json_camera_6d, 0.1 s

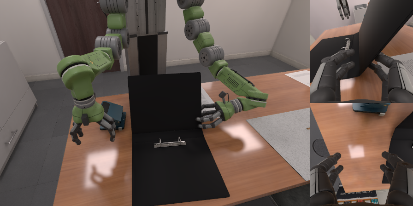R -212 119 612, 0 80 60, 99 -8 10, 98, tips 18 -57 147, 18 57 147, -18 58 147, -18 -57 147. L 192 70 748, -93 35 13, -5 -46 88, 35, tips 18 27 147, 18 -24 146, -18 -25 147, -18 24 146. Camera 571, -1 -80 -60
{"right": {"position": [-0.212, 0.119, 0.612], "rotation": [-0.125, -0.598, 0.791, 0.992, -0.078, 0.098], "gripper": 0.098, "thumb": [0.018, -0.057, 0.147], "index": [0.018, 0.057, 0.147], "middle": [-0.018, 0.058, 0.147], "ring": [-0.018, -0.057, 0.147]}, "left": {"position": [0.192, 0.070, 0.748], "rotation": [-0.366, -0.816, -0.448, -0.050, -0.463, 0.885], "gripper": 0.035, "thumb": [0.018, 0.027, 0.147], "index": [0.018, -0.024, 0.146], "middle": [-0.018, -0.025, 0.147], "ring": [-0.018, 0.024, 0.146]}}

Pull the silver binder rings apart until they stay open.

{"right": {"position": [-0.211, 0.119, 0.612], "rotation": [-0.125, -0.599, 0.791, 0.992, -0.079, 0.097], "gripper": 0.099, "thumb": [0.018, -0.057, 0.147], "index": [0.018, 0.058, 0.146], "middle": [-0.018, 0.058, 0.146], "ring": [-0.018, -0.058, 0.146]}, "left": {"position": [0.190, 0.060, 0.747], "rotation": [-0.380, -0.828, -0.413, -0.039, -0.432, 0.901], "gripper": 0.036, "thumb": [0.018, 0.026, 0.147], "index": [0.018, -0.025, 0.146], "middle": [-0.018, -0.025, 0.147], "ring": [-0.018, 0.024, 0.146]}}
